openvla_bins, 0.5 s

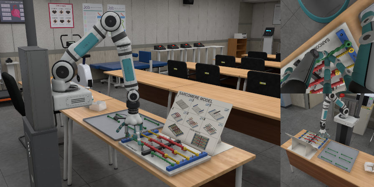R -40 253 1559, 0 97 23, 81 -14 57, 7, tips 0 -11 146, 112 -36 129, 7 9 146, -7 9 145, -111 -36 129. Base. Camera 1404, -1 -97 -24

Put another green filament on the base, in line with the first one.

128 140 131 128 128 128 10 128 128 128 128 128 128 128 128 128 128 128 128 128 128 128 128 128 128
